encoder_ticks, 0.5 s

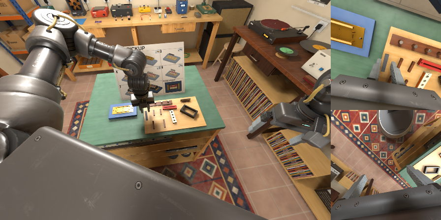R joints 116 39 -95 136 -84 22 -172, 390 -238 236, 0 0 -100, 0 100 0, 110. L joints 100 38 -120 117 -65 -4 19, 450 271 46, 0 0 -100, 54 -84 0, 26. Torso joints 750. Base. Head 21 54. Camera 118 26 596, 55 21 -81, 35 -94 0
3363,2495,973,3599,1096,2300,86,110,3180,2480,680,3383,1311,2002,2261,26,750,0,0,2048,2283,2664

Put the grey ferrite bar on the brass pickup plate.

3368,2495,975,3598,1095,2305,86,110,3160,2472,658,3367,1339,1981,2250,26,748,0,0,2048,2283,2664
